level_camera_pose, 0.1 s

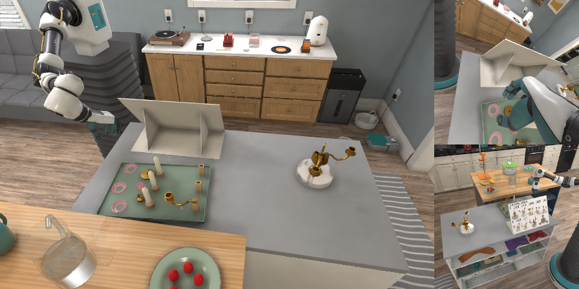R -435 602 717, -7 100 -2, 68 6 73, 43, tips 15 18 124, 24 76 126, 6 75 125, -10 40 66, -22 39 60. Base. Camera 798, -2 68 74, 100 3 0
R391650429493600498568506573043t500500500i500500500m500500500r500500500l500500500 B500500500

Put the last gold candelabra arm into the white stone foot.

R391650429494600498568506573043i500501500l500501500 B484468531
